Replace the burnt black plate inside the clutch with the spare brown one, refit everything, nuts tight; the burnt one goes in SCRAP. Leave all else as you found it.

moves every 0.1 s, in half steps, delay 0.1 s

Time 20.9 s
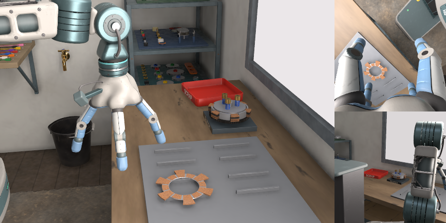C524 R473601434500600500481500598160t500407658i593500658m500593658r407500658e406531407

hold
R500494500
R500482500e500482500
R500464500e500464500
R500452500e500454500
R500448500e500456500
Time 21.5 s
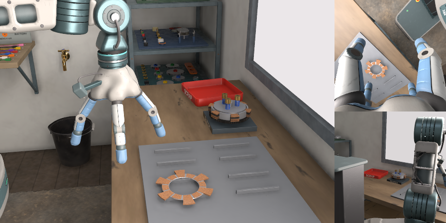C524 R473595434500600500481500598160t500407658i593500658m500593658r407500658e406528407

R500452500e500458500
R500458500e500458500
R500466500e500458500
R500478500e500464500
hold
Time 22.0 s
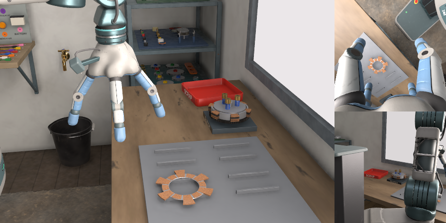C524 R473584434500600500481500598160t500407658i593500658m500593658r407500658e406516407

hold
hold
hold
hold
B499500503
B496500510
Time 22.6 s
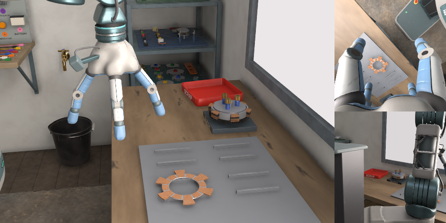C524 R473583434500600500481500598160t500407658i593500658m500593658r407500658e406514407

B491500522
B487500533
R498500502 B483499544
B479499553
B475499560
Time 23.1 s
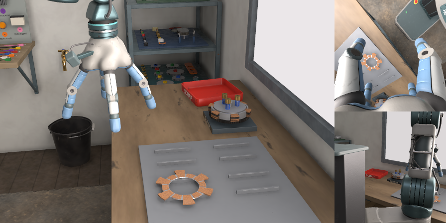C524 R467583444500600500472500596160t500407658i593500658m500593658r407500658e403514411

R498498500 B472498566
B471498572
B469498575
B468498576
B468498578
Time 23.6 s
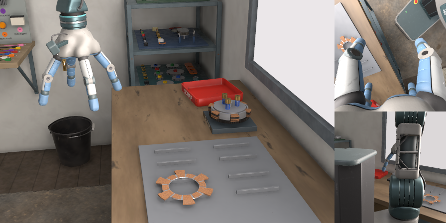C524 R444583468500600500449500586160t500407658i593500658m500593658r407500658e391514419

B469498577
B470498574
B472498569
B474498562
B477498554
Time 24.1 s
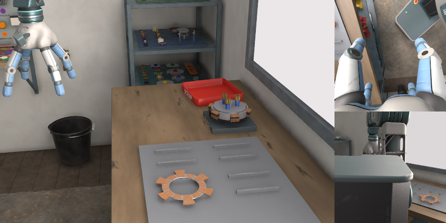C524 R413583487500600500426500568160t500407658i593500658m500593658r407500658e376514425

B481499545
B485499536
R502500500 B489499526
B493499516
R504500499 B499499506
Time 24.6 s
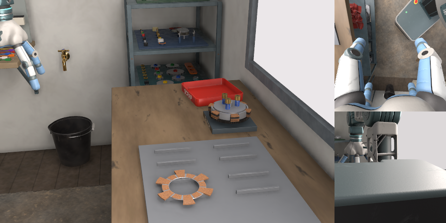C524 R393583494500600500416500554160t500407658i593500658m500593658r407500658e366514427

B508499506
B519500514
B530500526
R498502502 B539501535
R498502502 B548501542
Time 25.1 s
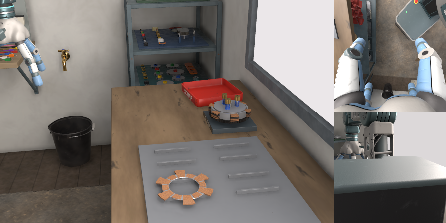C524 R393583502500600500414500551160t500407658i593500658m500593658r407500658e369514434

R498500502 B555502547
B561503551
B564503553
B565503552
B564504552
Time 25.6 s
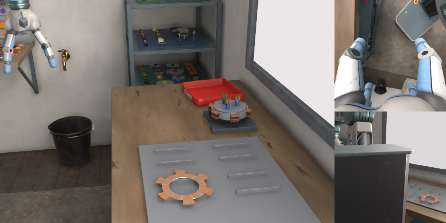C524 R389583542500600500407500536160t500407658i593500658m500593658r407500658e377514470

B561504550
R498500500 B556503544
B549502536
B540502531
B530502524
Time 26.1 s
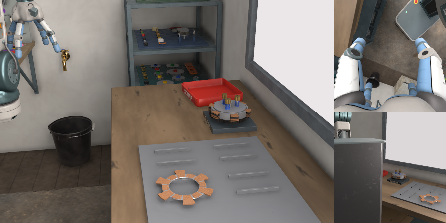C524 R378583581500600500402500518160t500407658i593500658m500593658r407500658e379514509

B520501514
R503498495 B509501503
B503501496
B502501489
B505501481
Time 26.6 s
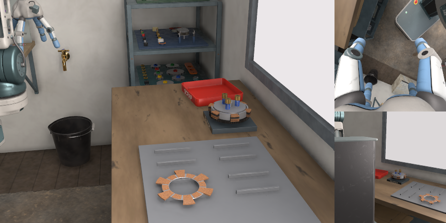C524 R374583592500600500401500514160t500407658i593500658m500593658r407500658e379514520

B508501473
B511501465
B514500458
R502500502 B516500451
B517500444
